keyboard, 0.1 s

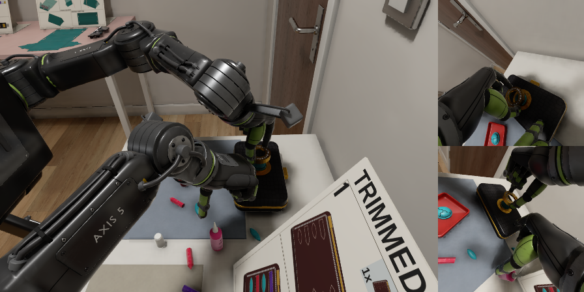R -2 410 319, 1 100 0, 85 -1 53, 72, tips 15 -12 123, 15 106 124, 6 44 74, -10 40 66, -21 39 59. L 65 383 422, 1 100 0, -55 0 -84, 28, tips 14 -17 124, 15 -76 125, 7 -46 63, -10 -43 56, -22 -42 51. Base. Camera 475, -4 66 75, 100 5 0

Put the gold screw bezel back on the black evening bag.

R> f3 x1 L> f3 q2 x15
